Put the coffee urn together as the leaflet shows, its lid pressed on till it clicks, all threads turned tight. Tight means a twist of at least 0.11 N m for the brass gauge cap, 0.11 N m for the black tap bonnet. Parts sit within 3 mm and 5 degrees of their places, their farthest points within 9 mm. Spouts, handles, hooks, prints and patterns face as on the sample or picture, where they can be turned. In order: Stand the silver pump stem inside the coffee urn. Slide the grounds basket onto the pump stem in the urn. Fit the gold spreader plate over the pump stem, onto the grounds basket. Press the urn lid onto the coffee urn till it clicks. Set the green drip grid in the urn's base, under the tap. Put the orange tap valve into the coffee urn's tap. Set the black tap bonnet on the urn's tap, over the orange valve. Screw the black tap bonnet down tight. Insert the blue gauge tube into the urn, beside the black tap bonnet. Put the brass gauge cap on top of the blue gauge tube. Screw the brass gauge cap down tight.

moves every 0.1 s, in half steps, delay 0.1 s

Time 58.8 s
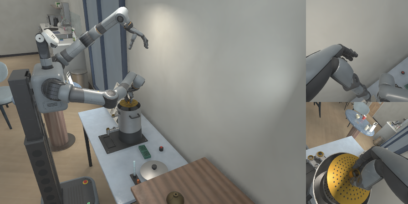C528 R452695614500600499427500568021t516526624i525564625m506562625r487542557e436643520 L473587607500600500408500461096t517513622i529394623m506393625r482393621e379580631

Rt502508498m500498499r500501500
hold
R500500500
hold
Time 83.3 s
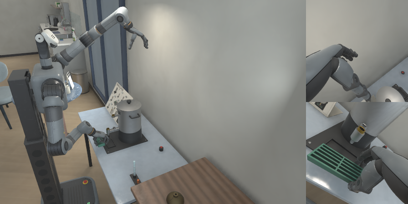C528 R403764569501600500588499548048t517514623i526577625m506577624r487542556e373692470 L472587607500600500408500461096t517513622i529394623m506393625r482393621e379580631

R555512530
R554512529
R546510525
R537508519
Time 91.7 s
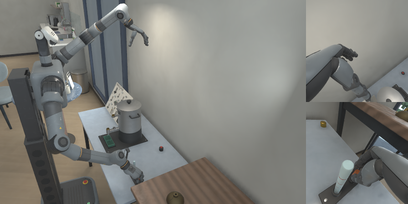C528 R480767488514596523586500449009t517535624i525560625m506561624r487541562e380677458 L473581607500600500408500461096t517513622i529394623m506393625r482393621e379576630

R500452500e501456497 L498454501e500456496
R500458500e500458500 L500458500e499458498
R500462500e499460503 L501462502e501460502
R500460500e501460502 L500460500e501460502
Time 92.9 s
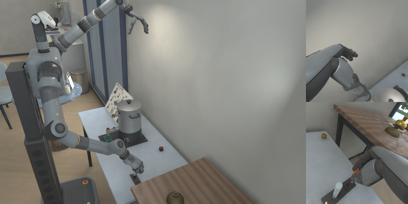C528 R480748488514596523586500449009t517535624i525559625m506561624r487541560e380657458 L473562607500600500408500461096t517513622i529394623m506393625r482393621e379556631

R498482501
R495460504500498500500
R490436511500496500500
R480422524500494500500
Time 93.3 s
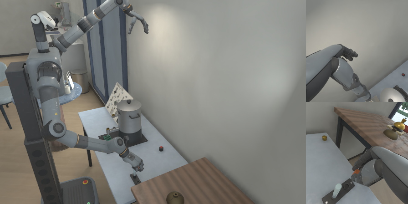C528 R479742488513596523586500450009t517535624i525559625m506561624r487541560e380655456 L473562607500600500408500461096t517513622i529394623m506393625r482393621e379556631

R467418539500494500500e487456460
R455424553500494500500e487462466
R447434563500492500500
R443446569501490502500
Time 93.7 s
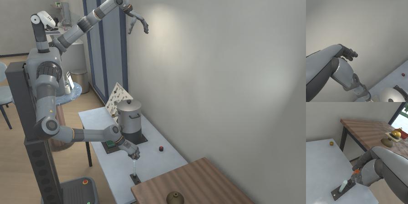C528 R472726497513596523588499453009t517535624i525559625m506561624r487541560e377647448 L473562607500600500408500461096t517513622i529394623m506393625r482393621e379556631

R440456572501490502500
R437464576500490500500e489502500
R436470578500490500500e492508506
R436474578500490500500e492516512
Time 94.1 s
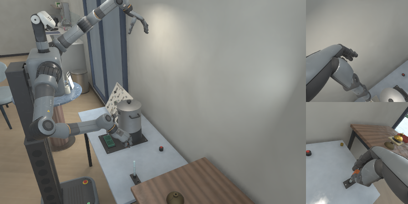C528 R458717513511596524592499460009t517535624i525559625m506561624r487541560e373645446 L473562607500600500408500461096t517513622i529394623m506393625r482393621e379556631

R435478581501490502500e492524517
R433482582501490502500e494530522
R433486582500490500500e494534527
R435490581500490500500e495538533
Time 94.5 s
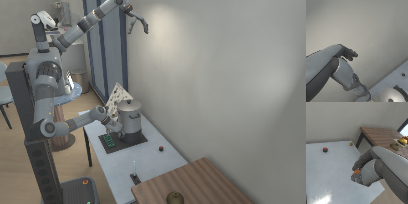C528 R444712531509597524594500466009t517535624i525559625m506561624r487541560e371650449 L473562607500600500408500461096t517513622i529394623m506393625r482393621e379555631

R436494583501490502500e497540538
R437498585501490502500e497542543
R437500585500490500500e498542549
R437504585500490500500e497542552
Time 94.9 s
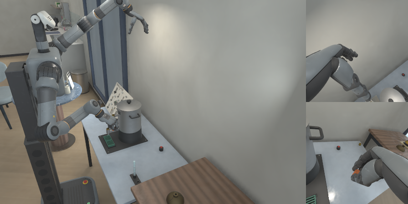C528 R431711548507597525596500473009t517535624i525559625m506561624r487541560e370659458 L473562607500600500408500461096t517513622i529394623m506393625r482393621e379555631

R440510586500490500500e495542557
R442512587500490500500e494540562
R444520586501490502500e496536565
R448528586501492502500e499532566
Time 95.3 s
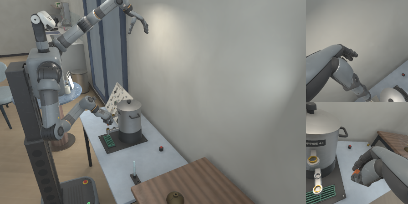C528 R418713567506597525598499480009t517535624i525559625m506561624r487541560e370668470 L473562607500600500408500461096t517513622i529394623m506393625r482393621e379555631

R457540585501492502500e500528570
R468552582502492499500e503522566
R488564567502494499500e508516558
R506568548500494500500e513510544
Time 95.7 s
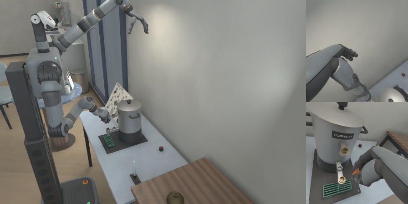C528 R410723585504597525599499486009t517535624i525559625m506561624r487541560e370674485 L472562607500600500408500461096t517513622i529394623m506393625r482393621e379555631

R514556527e513506529
R514538511e511502515
R510520502
hold
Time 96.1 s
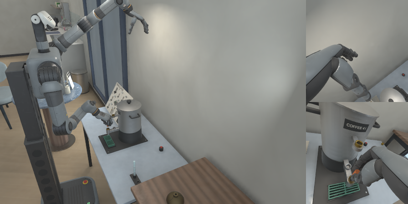C528 R412734590504597525599499488009t517535624i525559625m506561624r487541560e372675493 L473562607500600500408500461096t517513622i529394623m506393625r482393621e379556631

hold
hold
R500504500502506505500
R499506498503512512500
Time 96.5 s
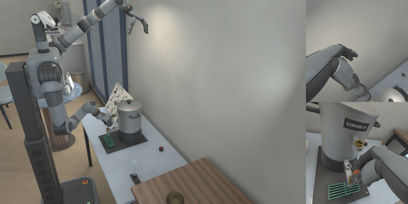C528 R412734590503597526599500487009t517535624i525559625m506561624r487541560e372675493 L472562607500600500408500461096t517513622i529394623m506393625r482393621e379555631

R499508498504514514500
R499508498503514512500
R499512498
R500514500
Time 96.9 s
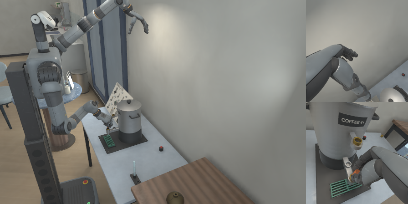C528 R412736590498596528597509478009t517535624i525559625m506561624r487541560e370676494 L473562607500600500408500461096t517513622i529394623m506393625r482393621e379555631

R500516500
R500516500
R500516500
R500516500
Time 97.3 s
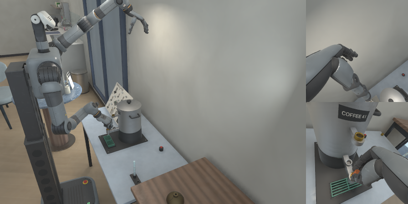C528 R412739590498596528597509478009t517535624i525559625m506561624r487541560e370676495 L473562607500600500408500461096t517513622i529394623m506393625r482393621e379555631

hold
hold
hold
hold
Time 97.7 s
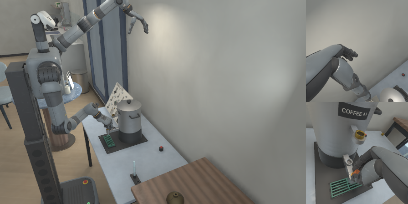C528 R412740590498596528597509478009t517535624i525559625m506560624r487541560e370676496 L472562607500600500408500461096t517513622i529394623m506393625r482393621e379555631

R497500499
R497494499
R500490500
R500488500
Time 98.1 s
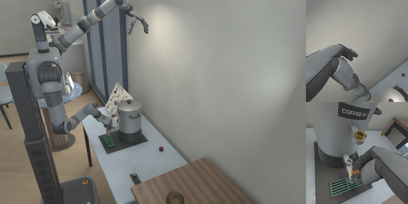C528 R412740590498596528597509478009t517535624i525559625m506560624r487541560e370676495 L473562607500600500408500461096t517513622i529394623m506393625r482393621e379556631

R500492500
hold
hold
hold
R500500500504500505500
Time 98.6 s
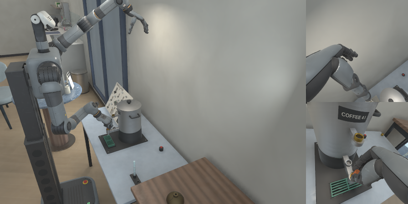C528 R412738590498596528597509478009t517535624i525559625m506560624r487541560e370676495 L473562607500600500408500461096t517513622i529394623m506393625r482393621e379555631

R498498501506500508500
R498500501506500508500
R500500500506500508500
R500506500
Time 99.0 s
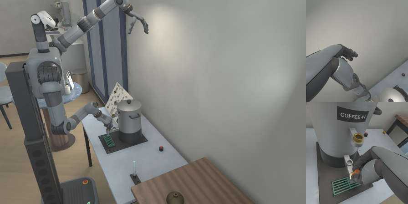C528 R412738590493595531597514478009t517535624i525559625m506560624r487541560e369676494 L473562607500600500408500461096t517513622i529394623m506393625r482393621e379555631

R500510500
R498514501
R498516501
R496514502
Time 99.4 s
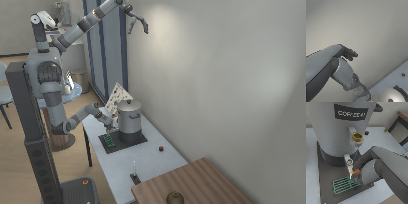C528 R412740590491594533596516478008t517536624i525559625m506561624r487541560e369676494 L473562606500600500408500461096t517513622i529394623m506393625r482393621e379555631

hold
hold
R495500502e506500499
R495494502
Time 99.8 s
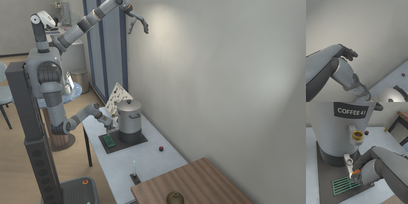C528 R412740590492594533596516478008t517535624i525559625m506560623r487541560e369676494 L473562606500600500408500461096t517513622i529394623m506393625r482393621e379555631

R496490502
R499486503
R498490501
hold
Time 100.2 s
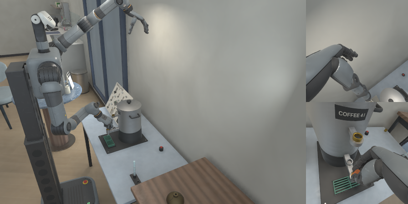C528 R412738590491594532596517478008t517535624i525559625m506561624r487541560e370676493 L473562607500600500408500461096t517513622i529394623m506393625r482393621e379556631

R500498500
hold
hold
hold
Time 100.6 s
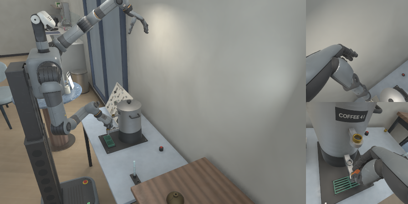C528 R412738590491594532596517478008t517535624i525559625m506561624r487541560e370676493 L473562607500600500408500461096t517513622i529394623m506393625r482393621e379556631

R498498501496502495500
R496496502491504491500
R495496504485506487500
R495498504481508482500
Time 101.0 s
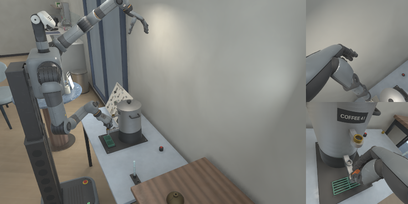C528 R412737590496596529596511476008t517535624i525559625m506561624r487541560e369676495 L473562607500600500408500461096t517513622i529394623m506393625r482393621e379556631

R496500506480510480500
R495500504480510480500
R495500504484508483500
R497500503487506486500
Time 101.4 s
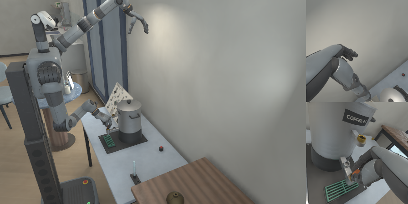C528 R411737591511598514595494469008t517535624i525559625m506561624r487541560e368677503 L473562607500600500408500461096t517513622i529394623m506393625r482393621e379556631

hold
R498500501497500499500
R499500498
hold
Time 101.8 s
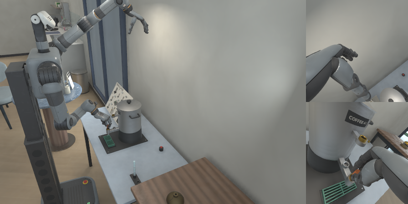C528 R411737591516598510594488468008t517535624i525559625m506561624r487541560e368677507 L473562607500600500408500461096t517513622i529394623m506393625r482393621e379556631

hold
R499508498
R501514497
R499516498
R500514500
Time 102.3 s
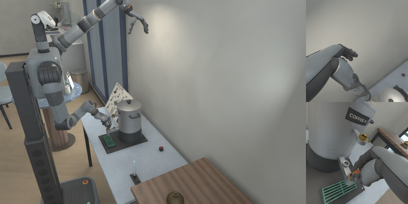C528 R411739591516598510594488468008t517535624i525559625m506561624r487541560e368677507 L473562607500600500408500461096t517513622i529394623m506393625r482393621e379556631

hold
hold
R500500500
hold
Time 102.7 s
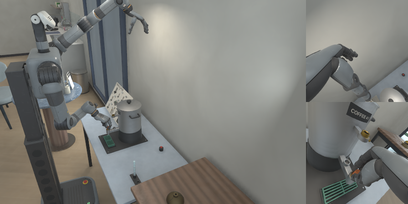C528 R411741591515598510594488468008t517535624i525559625m506561624r487541560e368677507 L473562607500600500408500461096t517513622i529394623m506393625r482393621e379556631

Rt500504499m500497499
R500498500t500501500i500499500m500499500
Rt500499500i500501500m500501500
Rt500499500i500502500m500502500
Rt500498500i500502500m500502500
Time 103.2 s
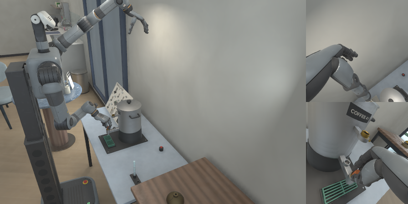C528 R411740591515598510594488468011t517534624i525560625m506562625r487541560e368677507 L473562607500600500408500461096t517513622i529394623m506393625r482393621e379556631

Rt500498500i500503500m500503500
Rt500494500i501505500m500505500r500500501
Rt500492500i501507500m500507500r500499504
Rt500494499m500504500r500499505
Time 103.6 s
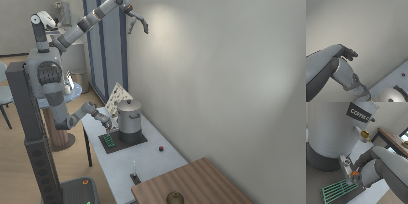C528 R411740591515598510594488468019t517530624i525564625m506566625r487541561e368677507 L473562607500600500408500461096t517513622i529394623m506393625r482393621e379556631

Rm500501500r500499504
Rr500500503
R500492500t500497500i500503500m500502500
R498476496t500491500i501509500m500508500e505500491
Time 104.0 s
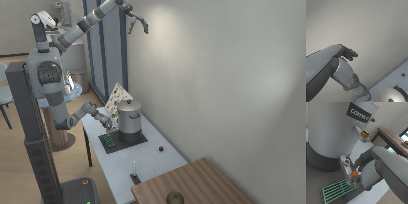C528 R411740591515598510594488468027t517525623i525568625m506569625r487540566e368677507 L473562607500600500408500461096t517513622i529394623m506393625r482393621e379556631

R498458495t500491500i501509500m500509500e506498484
R498444490500496500500m500506500
R504432485498492501500
R519422470495484502500
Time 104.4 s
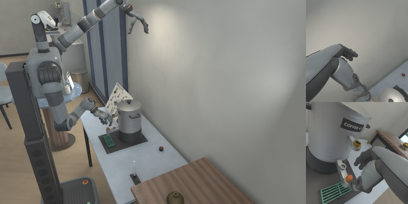C528 R411731589515598510595489470045t517517623i526578625m506578625r487540566e368677504 L473562607500600500408500461096t517513622i529394623m506393625r482393621e379555631

R537418460491476504500
R557426451489472505500e543486439
R572438451488470503500e554480439
R584448452488468503500e559474441
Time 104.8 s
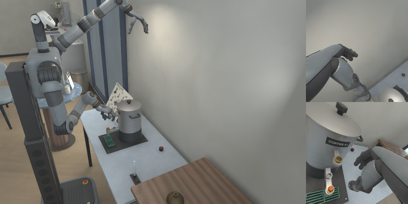C528 R420714580511599506599490487046t517516623i526578625m506578625r487540566e374675493 L472562607500600500408500461096t517513622i529394623m506393625r482393621e379555631

R589458459488466503500
R592464466487464501500
R593470472487464499500
R593476478487466499500
